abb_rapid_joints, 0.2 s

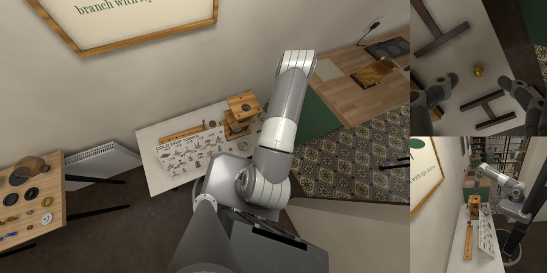R joints -2 67 -19 87 24 37 38, 636 -118 64, 0 0 -100, 14 -99 0, 64, tips 0 -45 176, 30 119 162, 0 42 178, -30 124 157. Torso joints 892. Base. Head 17 69. Camera -6 173 995, 35 10 -93, 29 -96 0
MoveAbsJ [-2.1,66.7,-18.8,87.0,24.1,37.1,37.5], vmax, fine, tool0;
g_MoveTo 63.9;
Set_thumb [0.0,-45.1,176.0];
Set_index [30.3,119.2,161.9];
Set_middle [0.0,42.1,178.1];
Set_ring [-30.3,124.4,156.9];
Set_torso [892.3];
Set_base [0.0,0.0,0.0];
Set_head [16.6,68.7];

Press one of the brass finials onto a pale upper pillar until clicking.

MoveAbsJ [-1.8,68.2,-18.4,86.0,24.6,36.4,37.7], vmax, fine, tool0;
g_MoveTo 40.5;
Set_thumb [0.0,-33.8,176.0];
Set_index [30.3,124.9,157.1];
Set_middle [0.0,30.7,178.1];
Set_ring [-30.3,125.4,157.2];
Set_head [16.5,68.7];
